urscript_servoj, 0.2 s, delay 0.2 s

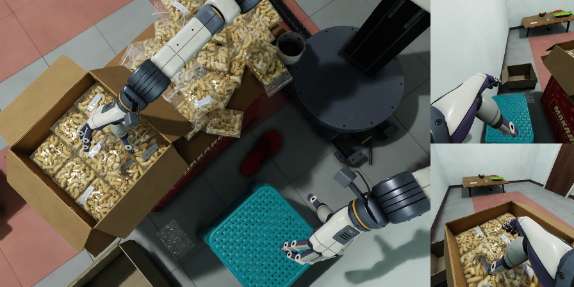R joints 49 21 -19 50 7 -47 73, 812 -374 724, 50 28 -82, 57 -82 7, 92, tips 15 -7 124, 21 100 126, 4 100 125, -13 101 122, -28 99 105. L joints 44 15 -29 91 25 -79 50, 672 84 798, 7 -40 -91, -98 -18 0, 96, tips 15 14 122, 21 -108 124, 4 -108 124, -13 -109 121, -28 -107 101. Torso joints 547. Base. Camera 777 -64 1548, -17 -13 -98, -63 77 0
servoj([0.8625, 0.3683, -0.3316, 0.8705, 0.1189, -0.8248, 1.2791]) # right
rq_move(11) # right
set_thumb([0.015, -0.007, 0.124]) # right
set_index([0.021, 0.100, 0.126]) # right
set_middle([0.004, 0.100, 0.125]) # right
set_ring([-0.013, 0.101, 0.122]) # right
set_little([-0.028, 0.099, 0.105]) # right
servoj([0.7595, 0.2627, -0.5088, 1.5798, 0.4400, -1.3819, 0.8707]) # left
rq_move(0) # left
set_thumb([0.015, 0.014, 0.122]) # left
set_index([0.021, -0.108, 0.124]) # left
set_middle([0.004, -0.108, 0.124]) # left
set_ring([-0.013, -0.109, 0.121]) # left
set_little([-0.028, -0.107, 0.101]) # left
set_torso([0.547])
set_base([0.000, 0.000, 0.0000])

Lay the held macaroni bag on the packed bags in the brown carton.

servoj([0.7752, 0.4772, -0.3138, 1.2802, 0.1781, -1.1237, 1.3096]) # right
rq_move(10) # right
set_little([-0.028, 0.100, 0.104]) # right
servoj([0.7582, 0.2630, -0.5092, 1.5798, 0.4390, -1.3806, 0.8709]) # left
set_index([0.021, -0.107, 0.123]) # left
set_middle([0.004, -0.109, 0.125]) # left
set_ring([-0.012, -0.109, 0.121]) # left
set_base([0.000, 0.000, -0.0001])
